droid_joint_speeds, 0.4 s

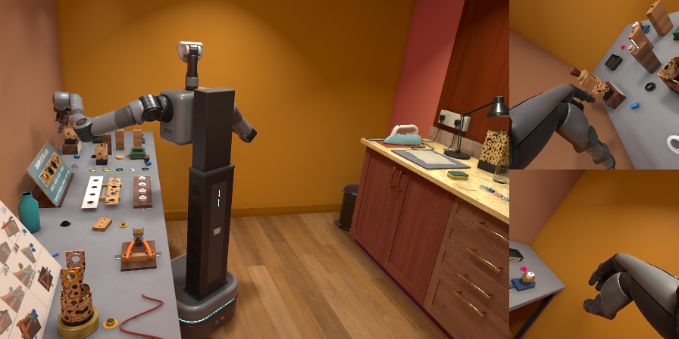R joints -14 44 14 137 16 -56 36, 528 -397 310, 57 -9 -82, 81 -14 57, 26, tips 16 25 124, 25 68 124, 6 68 124, -13 40 66. L joints 38 56 -24 89 62 -58 -17, 710 337 219, 25 14 -96, -80 59 -12, 71, tips 17 13 122, 29 -105 124, 6 -43 75, -13 -40 67. Torso joints 687. Base. Camera -1355 1256 809, 58 -74 -34, -77 -64 9

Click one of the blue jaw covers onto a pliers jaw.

[0.00, 0.00, -0.01, 0.02, -0.02, -0.01, 0.01, 0.73, 0.000, 0.000, 0.000, 0.000, 0.000, 0.000, 0.000, 0.000, 0.000, 0.000, 0.000, 0.000, -0.02, 0.01, 0.01, 0.01, 0.01, 0.01, -0.01, 0.26, 0.000, 0.000, 0.000, 0.000, 0.000, 0.000, 0.000, 0.000, 0.000, 0.000, 0.000, 0.000, 0.000, 0.131, -0.007, -0.284]
